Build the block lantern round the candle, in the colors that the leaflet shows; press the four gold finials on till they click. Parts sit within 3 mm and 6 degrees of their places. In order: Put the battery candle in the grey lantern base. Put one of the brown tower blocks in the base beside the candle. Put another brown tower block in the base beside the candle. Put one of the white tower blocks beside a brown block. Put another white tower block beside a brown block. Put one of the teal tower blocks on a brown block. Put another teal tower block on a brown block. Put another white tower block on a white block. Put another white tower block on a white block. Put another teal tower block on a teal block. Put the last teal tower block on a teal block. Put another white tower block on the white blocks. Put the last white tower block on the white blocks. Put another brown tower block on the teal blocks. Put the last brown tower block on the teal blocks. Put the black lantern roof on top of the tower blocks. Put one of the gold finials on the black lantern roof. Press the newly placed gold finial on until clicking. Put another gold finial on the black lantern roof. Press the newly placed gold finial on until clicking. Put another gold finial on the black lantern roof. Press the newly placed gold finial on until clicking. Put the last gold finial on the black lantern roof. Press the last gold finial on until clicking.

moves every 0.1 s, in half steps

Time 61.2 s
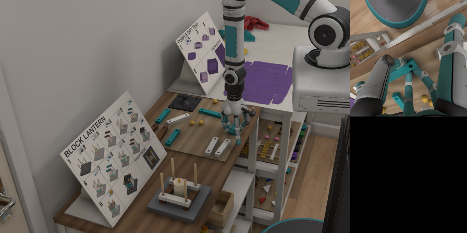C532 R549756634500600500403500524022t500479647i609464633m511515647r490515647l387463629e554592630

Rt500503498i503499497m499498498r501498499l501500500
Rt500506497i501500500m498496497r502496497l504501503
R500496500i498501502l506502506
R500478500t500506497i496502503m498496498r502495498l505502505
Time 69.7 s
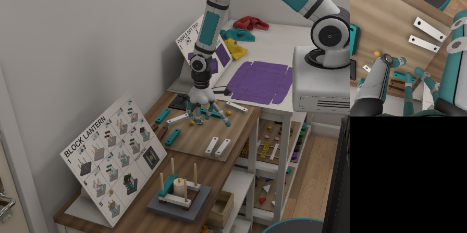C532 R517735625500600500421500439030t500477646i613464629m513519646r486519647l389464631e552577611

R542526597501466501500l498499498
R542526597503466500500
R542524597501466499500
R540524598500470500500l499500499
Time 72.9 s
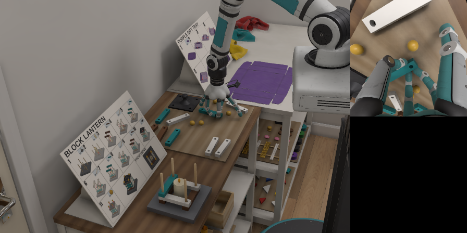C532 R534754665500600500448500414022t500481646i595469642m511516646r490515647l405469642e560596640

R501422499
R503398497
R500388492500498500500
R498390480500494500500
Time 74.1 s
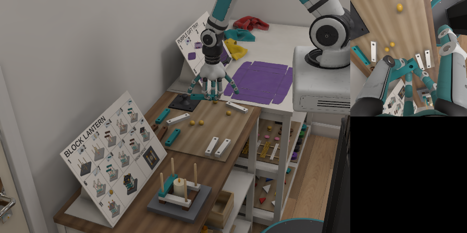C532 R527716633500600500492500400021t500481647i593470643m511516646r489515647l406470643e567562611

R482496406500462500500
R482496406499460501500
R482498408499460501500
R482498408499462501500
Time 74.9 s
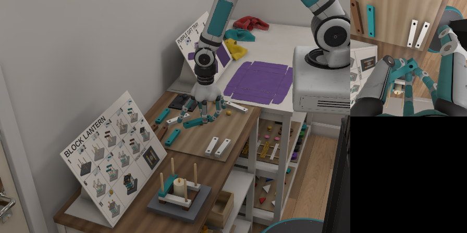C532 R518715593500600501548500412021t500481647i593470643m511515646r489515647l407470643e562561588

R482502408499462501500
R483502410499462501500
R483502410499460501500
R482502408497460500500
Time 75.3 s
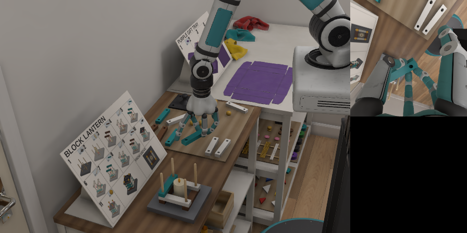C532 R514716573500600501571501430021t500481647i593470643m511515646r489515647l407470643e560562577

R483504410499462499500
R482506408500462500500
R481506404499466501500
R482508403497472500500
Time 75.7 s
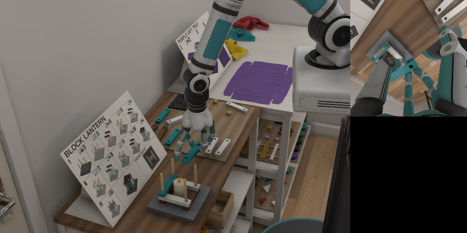C532 R510718552500600501588500452021t500481647i593470643m511515646r489515647l407470643e558566566

R483506418499482501500
R489504443
R496500471
R500498492
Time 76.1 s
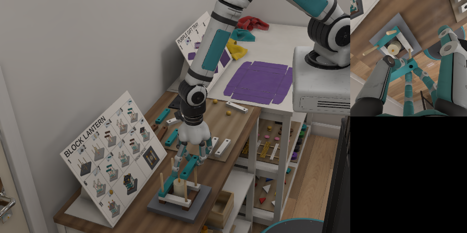C532 R507719539500600501591501460021t500481647i593470643m511515646r489515647l407470643e557570559

R501498501497500500500
R503498503
hold
hold
hold
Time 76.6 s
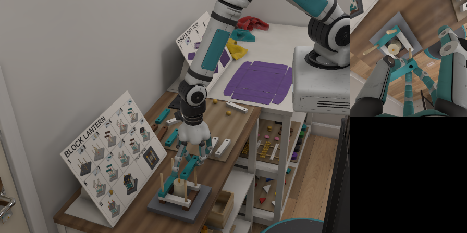C532 R507719539500600500591500460021t500481647i593470643m511515646r489515647l407470643e557570559

hold
R501496504
hold
R503498503
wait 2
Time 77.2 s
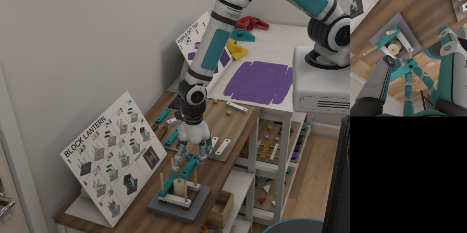C532 R507719539500600500591500460021t500481647i593470643m511515646r489515647l407470643e557569559

R501506501
R501514504500498500500
R501518504
R501520501
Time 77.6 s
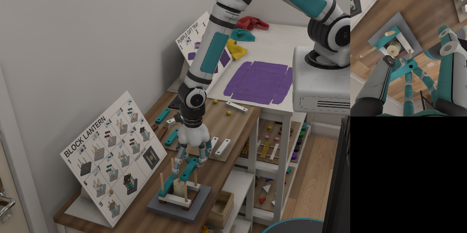C532 R506722539500600500592500460021t500481647i593470643m511515646r489515647l407470643e555571559

R503534500t500507497m500496499r500495499
R503552500
R501572501
R503580503t500505497m500497499r500496498
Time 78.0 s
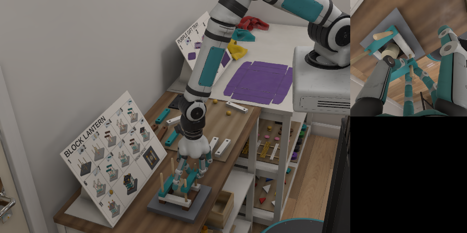C532 R506735539501600500592500460022t500481647i593470643m512515647r489515647l407470643e550579556

R503570503t500502499m500499499r500499499
R503550503t500499500m500500499r500500499
R501526501m501501500r499501500
Rt500499500
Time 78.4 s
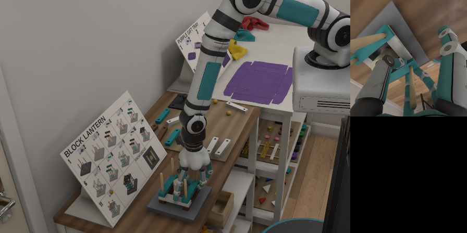C532 R506745539500600500592500460024t500480647i593470643m512516646r489516647l407470643e545588554

Rt500499500m501501500r499501500
Rt500497500m502502500r498502500
R503494500
R504476502i501500499l499500499
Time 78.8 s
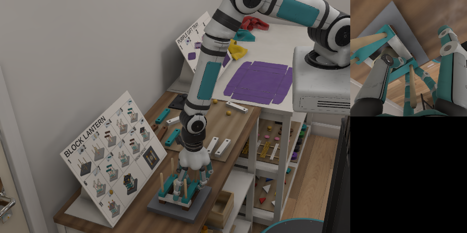C532 R507744539500600500592500460029t500477647i593470643m513518646r487518647l407470643e545588554

R503450503i510497494r499501500l490497494
R501420501i514495491l487496492
R501400501i514495491l487496491
R503390506i509497493l489496491
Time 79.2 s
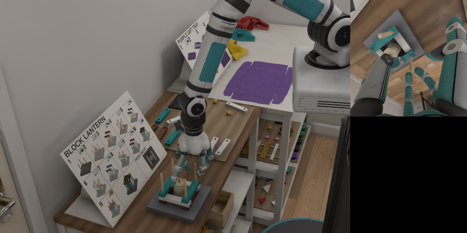C532 R506726539500600500592500460030t500477647i607465634m514518646r487519647l394466635e552576557

R503394516500502500500i507498494
R502430550500506500500l495498495
R500470586501508499500i503499497
R499504606501512499500l498500499
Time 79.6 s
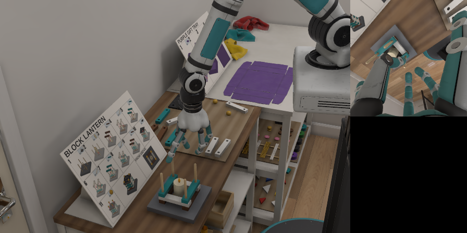C532 R506714552500600500590500456030t500477647i612464630m514518646r487519647l388464630e559565565

R497518610500516500500
R499524609500518500500
R499524609500518500500
R497526610501518501500
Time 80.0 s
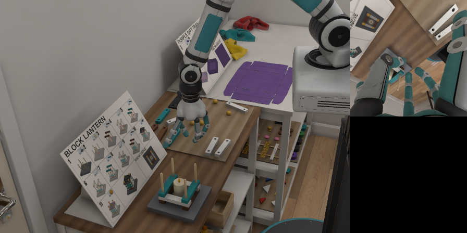C532 R505720575500600499583500445030t500477647i612464629m514518646r487519647l387464629e555567577

R493526612501518501500
R488524608503518500500
R485526608501518499500
R481526607500518500500
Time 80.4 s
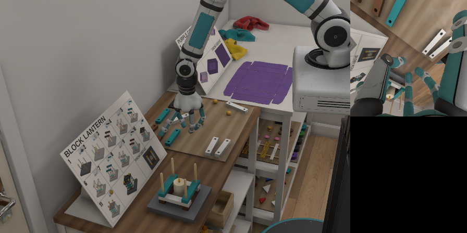C532 R502726599500600500575499434030t500477647i612464629m514518646r487519647l387464629e551572590

R478526607501518501500
R475524606501518501500
R474524605501518501500
R469526603501516501500
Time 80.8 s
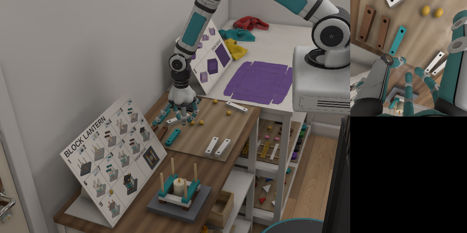C532 R496731621500600500566500425030t500477647i612464629m514518646r487519647l387464629e547580604

R467526603500516500500
R464526603500518500500
R465526602503518500500
R467528600503514500500
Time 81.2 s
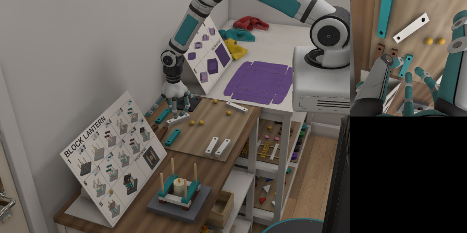C532 R489738643501600500556500417030t500477647i612464629m514518646r487519647l387464629e545592616

R468530593501508501500
R478536565
R488538535501502501500
R497524511
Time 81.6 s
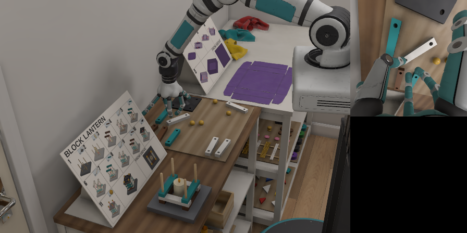C532 R484746655500600500553500415030t500477647i612464629m514518646r487519647l387464629e543605623

R501508501
R501498499
hold
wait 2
R501498499
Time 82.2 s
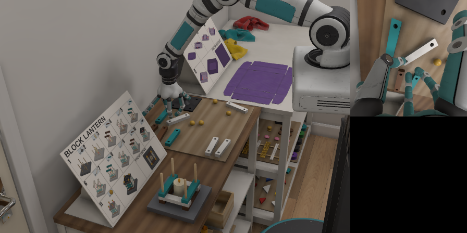C532 R484746655500600500553500415030t500477647i612464629m514518646r487519647l387464629e543606623

R500498497
hold
hold
hold
R503518500
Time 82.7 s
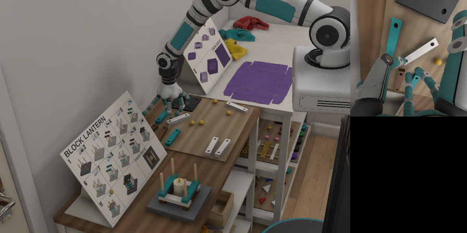C532 R484746655500600500553500415030t500477647i612464629m514518646r487519647l387464629e543606623

R503538500t500502500m499499501r501498500
R503548500t500506500m497497501r503495500
R501540499m497496500
R504524499t500506500m496495500r504495500
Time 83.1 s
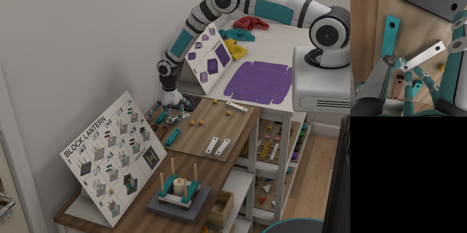C532 R484755655500600500553500415023t500481647i612464629m512517647r488516647l387464629e541613624

Rt500502499m498498499r502498499
Rt500506496i498500502m498496497r503495496l502500502
Rt500507496i496501504l506501505
R500496500t500508496i494502505m498494497r502494497l508502506
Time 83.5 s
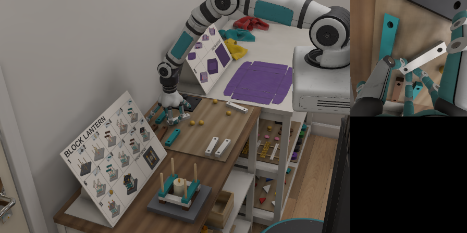C532 R484756655500600500553500415021t500481647i611464630m510515646r490515646l389464631e541614624

R500476500i494502505m498495498l506502505
R501452499i494502505l506502505
R503422497i494502505r502493498l506502504
R505402493i494502504l506502504
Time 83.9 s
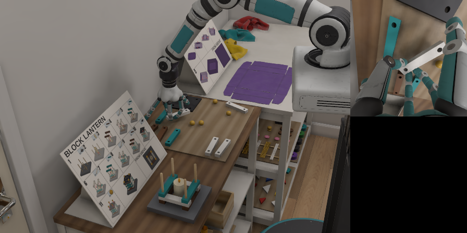C532 R484747655500600500553500415021t500481647i604466636m510515646r490515647l397466638e543606623

R504394478500504500500i494502504m499495498
R506400459500510500500i494502504r501493497l505502503
R510418434499516499500i493502504l505502503
R514438414499522499500
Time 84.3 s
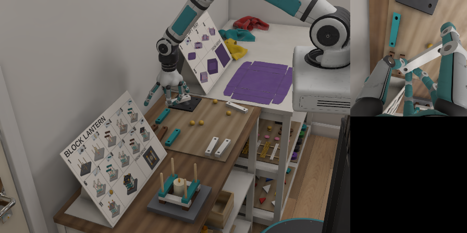C532 R485726646499600500548501412021t500481647i597469641m510515646r490514647l403469641e547588617

R515460400499526499500
R515474395500526500500
R515482392500526500500
R515482392499526499500m500495499l502500501
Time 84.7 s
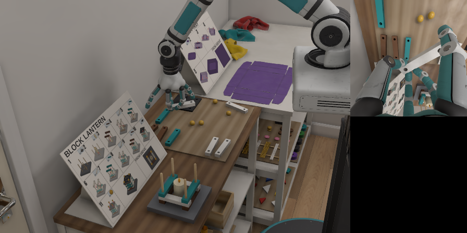C532 R488720624500600501530501405021t500481647i594470643m510515646r490514647l405469642e549578604

R514484393497526500500
R511486393499526501500
R508488393500526500500
R504488391499526499500
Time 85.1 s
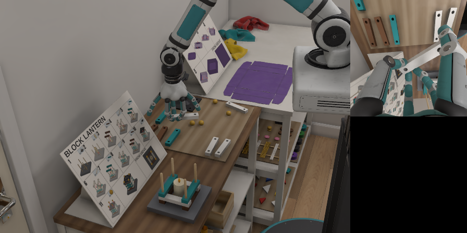C532 R490717601499600501511501401021t500481647i593470643m511515647r490514647l407469643e551572592

R501492391499526499500
R497494392499528501500
R494498392499528501500
R491500392497526500500m501495498r500493497
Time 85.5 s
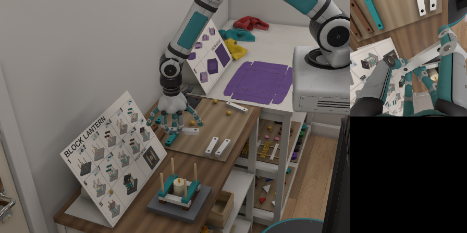C532 R489716577500600501490501400021t500481647i593470643m511515647r490514647l407469643e551572580

R487502393499526499500
R485504394500526500500
R483504394499526501500
R483504394499526501500
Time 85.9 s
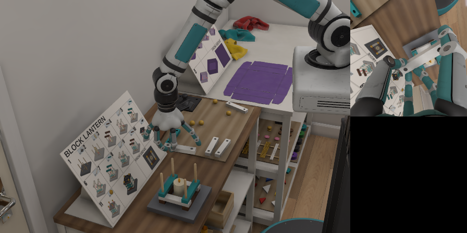C532 R485717554500600501471501404021t500481647i593470643m511515647r489514647l407469643e549576567

R483504394497522500500
R484504399499516501500
R487502420499508501500
R491502443
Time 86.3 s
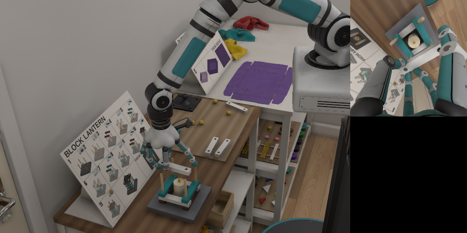C532 R482719533500600501460501408021t500481647i593470643m511515647r489514647l407469643e548582557

R496500471
hold
hold
R503496503
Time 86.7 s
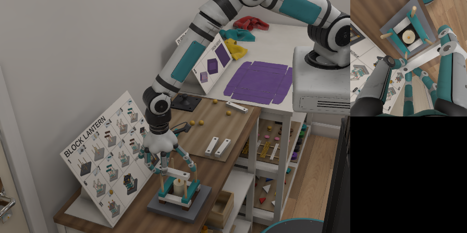C532 R481719529500600500460500408021t500481647i593470643m511515647r489514647l407469643e548583555

hold
R503498500500502500500
R503502503500500500500
R501510504500498500500
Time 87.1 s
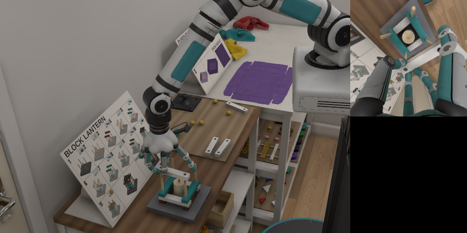C532 R481719529500600500460500409021t500481647i593470643m511515647r489514647l407469643e547583555

R501516504500496500500
R501516501
R501522501
R503534503
